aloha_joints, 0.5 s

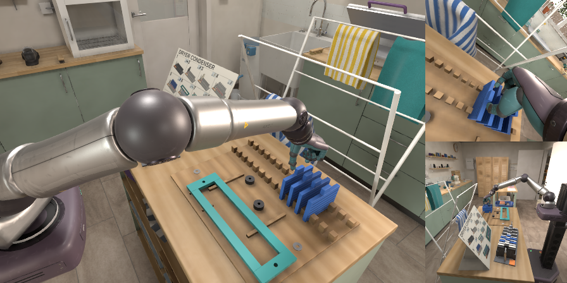R joints 35 63 53 67 -58 36 16, 749 -67 132, 0 0 -100, 100 10 0, 28, tips 15 17 125, 15 76 126, 6 44 74, -10 40 66, -22 38 59. Torso joints 792. Base. Camera 257 -480 639, 35 72 -59, 90 -44 0
[0.619, 1.094, 0.930, 1.164, -1.014, 0.625, 0.272, 0.29, 0.015, 0.017, 0.125, 0.015, 0.076, 0.126, 0.006, 0.044, 0.074, -0.010, 0.040, 0.066, -0.022, 0.038, 0.059, 0.792, 0.000, 0.000, 0.000]

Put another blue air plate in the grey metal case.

[0.608, 1.122, 0.895, 1.171, -1.031, 0.581, 0.289, 0.15, 0.015, 0.026, 0.125, 0.015, 0.064, 0.126, 0.006, 0.044, 0.074, -0.010, 0.040, 0.066, -0.021, 0.039, 0.059, 0.792, 0.000, 0.000, 0.000]
